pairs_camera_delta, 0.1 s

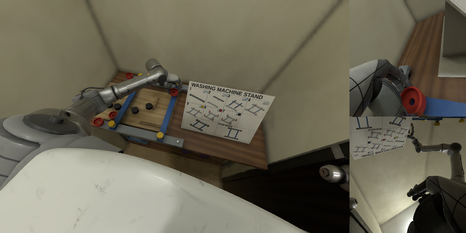R 281 406 368, 50 -67 -55, -60 -72 35, 104, tips 9 -10 133, 25 112 135, 7 113 135, -11 113 131. L -5 -174 838, 0 53 85, -90 36 -23, 50, tips 13 -16 134, 26 -82 135, 7 -82 135, -11 -47 60. Base. Camera 718, 0 -53 -85

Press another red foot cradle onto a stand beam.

R: position x=+0 y=+0 z=+0 rotation rx=+0.1 ry=+0.0 rz=+0.0 thumb thumb_x=+0 thumb_y=+0 thumb_z=+0 index index_x=+0 index_y=+0 index_z=+0 middle middle_x=+0 middle_y=+0 middle_z=+0 ring ring_x=+0 ring_y=+0 ring_z=+0 | L: position x=+50 y=-41 z=+16 rotation rx=+0.4 ry=+3.1 rz=+4.0 grip=-15 thumb thumb_x=+3 thumb_y=-38 thumb_z=-11 index index_x=-3 index_y=+18 index_z=-4 middle middle_x=+0 middle_y=+18 middle_z=-6 ring ring_x=+0 ring_y=+0 ring_z=+0 | base forward=+0 left=+0 turn_left=+0.0
